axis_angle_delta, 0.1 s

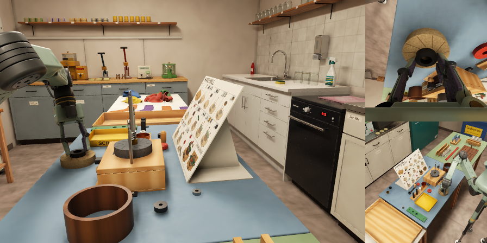R 499 143 52, 28 -33 -90, 77 64 1, 48. Base. Camera 882 -630 337, -4 97 -25, 100 3 -1

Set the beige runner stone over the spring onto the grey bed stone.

position: 0.0 0.0 0.0; rotation: -0.55 0.55 0.63 0.3; gripper: 3.8
base: 0.0 0.0 0.0
